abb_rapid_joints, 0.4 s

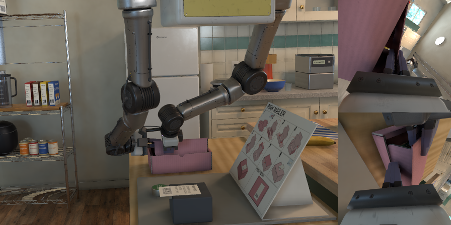R joints 26 1 -99 76 -8 -82 19, 302 75 98, 56 -9 -82, 81 -13 57, 0. L joints 6 -4 18 51 74 -92 -17, 376 101 108, 12 -99 -11, 31 -7 95, 7. Torso joints 687. Base. Camera -1168 486 506, 95 -27 -17, -28 -96 -3
T_ROB_R: MoveAbsJ [26.0,1.2,-99.5,76.0,-7.8,-81.5,18.7], vmax, fine, tool0;
T_ROB_R: g_MoveTo 0.0;
T_ROB_L: MoveAbsJ [6.4,-4.2,18.2,50.8,73.6,-92.0,-17.3], vmax, fine, tool0;
T_ROB_L: g_MoveTo 6.7;
Set_torso [687.2];
Set_base [0.0,0.0,0.0];

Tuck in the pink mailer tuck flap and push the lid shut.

T_ROB_R: MoveAbsJ [26.2,1.9,-98.9,78.5,-7.5,-83.2,18.5], vmax, fine, tool0;
T_ROB_R: g_MoveTo 0.4;
T_ROB_L: MoveAbsJ [6.4,-4.0,18.1,50.3,73.6,-92.3,-17.9], vmax, fine, tool0;
T_ROB_L: g_MoveTo 0.0;
Set_base [0.0,0.1,0.0];
